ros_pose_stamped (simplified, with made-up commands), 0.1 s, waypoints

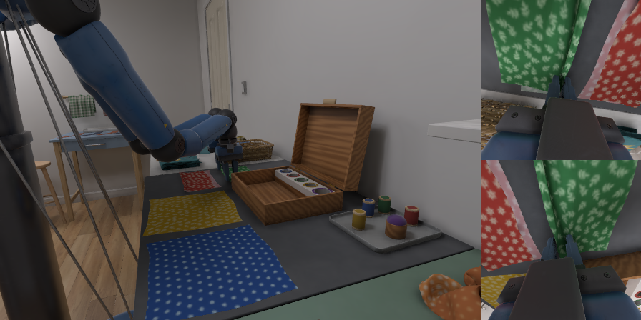R 525 85 21, 3 -1 -100, 99 -17 3, 23. L 554 252 21, 3 -1 -100, -98 17 -3, 10. Base. Camera 108 -828 332, 44 87 -24, 89 -46 -4
right_pose: {position: {x: 0.5249, y: 0.0849, z: 0.0212}, orientation: {x: 0.763, y: 0.646, z: 0.011, w: 0.013}}
right_gripper: {position: 0.0229}
left_pose: {position: {x: 0.5543, y: 0.2523, z: 0.0209}, orientation: {x: -0.643, y: 0.765, z: -0.013, w: 0.011}}
left_gripper: {position: 0.0100}
base: {forward: 0.0000, left: 0.0000, turn_left: 0.000}

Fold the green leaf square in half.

right_pose: {position: {x: 0.5256, y: 0.0854, z: 0.0225}, orientation: {x: 0.764, y: 0.645, z: 0.009, w: 0.014}}
right_gripper: {position: 0.0300}
left_pose: {position: {x: 0.5540, y: 0.2519, z: 0.0215}, orientation: {x: -0.643, y: 0.765, z: -0.012, w: 0.012}}
left_gripper: {position: 0.0302}
base: {forward: 0.0001, left: -0.0002, turn_left: 0.000}
